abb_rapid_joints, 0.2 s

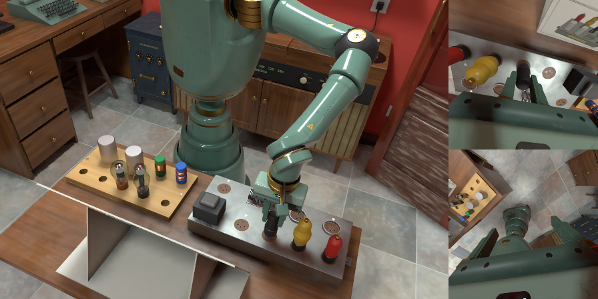R joints 135 41 -96 104 -102 127 -161, 397 -185 464, 0 0 -100, 0 -100 0, 110. L joints 84 96 -105 90 112 -74 43, 301 611 96, 0 0 -100, 47 -88 0, 27. Torso joints 364. Base. Camera 761 914 768, -51 -55 -66, -76 65 6
T_ROB_R: MoveAbsJ [134.6,41.4,-96.3,104.0,-102.0,127.3,-160.8], vmax, fine, tool0;
T_ROB_R: g_MoveTo 110.0;
T_ROB_L: MoveAbsJ [83.6,96.2,-105.1,90.4,112.1,-73.8,42.6], vmax, fine, tool0;
T_ROB_L: g_MoveTo 27.1;
Set_torso [364.1];
Set_base [0.0,0.0,0.0];

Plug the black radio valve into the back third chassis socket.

T_ROB_L: MoveAbsJ [83.0,95.6,-105.7,89.8,111.8,-72.4,42.0], vmax, fine, tool0;
T_ROB_L: g_MoveTo 19.4;
